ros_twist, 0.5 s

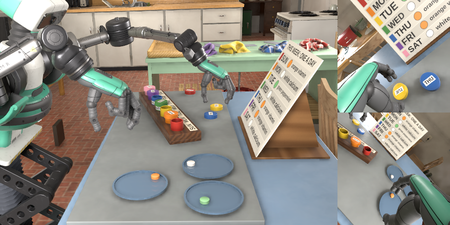R 433 -335 139, 0 0 -100, 97 26 0, 55, tips 15 11 124, 24 82 125, 7 82 125, -10 40 66, -21 39 60. L 695 118 47, -1 0 -100, -100 9 1, 55, tips 14 -11 125, 24 -81 126, 6 -82 125, -10 -40 66, -21 -39 60. Base. Camera 592 -1100 434, -5 94 -33, 100 4 -3

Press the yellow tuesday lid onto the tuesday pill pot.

right_twist: {linear: {x: 0.000, y: 0.000, z: 0.000}, angular: {x: 0.00, y: 0.00, z: 0.00}}
right_gripper: {position: 0.055}
right_thumb: {thumb_x: 0.000, thumb_y: 0.000, thumb_z: 0.000}
right_index: {index_x: 0.000, index_y: 0.000, index_z: 0.000}
right_middle: {middle_x: 0.000, middle_y: 0.000, middle_z: 0.000}
right_ring: {ring_x: 0.000, ring_y: 0.000, ring_z: 0.000}
right_little: {little_x: 0.000, little_y: 0.000, little_z: 0.000}
left_twist: {linear: {x: -0.002, y: 0.002, z: -0.036}, angular: {x: 0.00, y: 0.00, z: 0.00}}
left_gripper: {position: 0.045}
left_thumb: {thumb_x: 0.002, thumb_y: -0.012, thumb_z: 0.000}
left_index: {index_x: 0.000, index_y: 0.010, index_z: 0.000}
left_middle: {middle_x: 0.000, middle_y: 0.010, middle_z: 0.000}
left_ring: {ring_x: 0.000, ring_y: 0.000, ring_z: 0.000}
left_little: {little_x: 0.000, little_y: 0.000, little_z: 0.000}
cmd_vel: {linear: {x: 0.000, y: 0.000}, angular: {z: 0.000}}
